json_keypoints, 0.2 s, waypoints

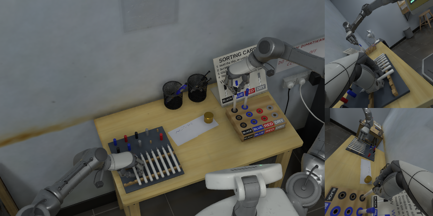R 633 -280 181, 0 0 -100, 34 94 0, 1, tips 17 41 134, 26 59 135, 7 58 134, -12 47 60. L 505 200 27, 0 -31 -95, 0 95 -31, 10, tips 17 -39 133, 26 -65 135, 7 -65 135, -11 -43 72. Base. Camera -451 394 1602, 60 -20 -77, -35 -94 -3
{"right": {"points": [633.2, -279.4, 301.0, 629.5, -289.7, 181.0, 636.9, -269.5, 181.0], "thumb": [16.9, 40.5, 133.7], "index": [25.8, 58.5, 135.5], "middle": [6.7, 57.9, 134.5], "ring": [-11.6, 47.1, 60.1]}, "left": {"points": [504.6, 236.9, 141.2, 505.0, 214.4, 22.3, 505.1, 185.5, 31.7], "thumb": [16.7, -38.8, 133.3], "index": [25.7, -65.4, 135.3], "middle": [7.1, -65.5, 134.9], "ring": [-10.7, -43.3, 71.6]}, "base": [0.0, 0.0, 0.000]}

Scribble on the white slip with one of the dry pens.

{"right": {"points": [634.0, -280.7, 298.1, 630.3, -290.4, 178.1, 637.3, -271.3, 178.1], "thumb": [16.4, 53.5, 128.9], "index": [23.8, 50.8, 132.5], "middle": [6.7, 53.0, 132.3], "ring": [-11.1, 46.4, 60.4]}, "left": {"points": [504.9, 237.4, 137.5, 505.1, 217.7, 17.7, 505.1, 183.2, 28.9], "thumb": [15.7, -34.9, 135.3], "index": [25.7, -62.4, 135.3], "middle": [7.1, -63.6, 135.9], "ring": [-10.7, -43.3, 71.3]}, "base": [0.0, 0.6, 0.000]}
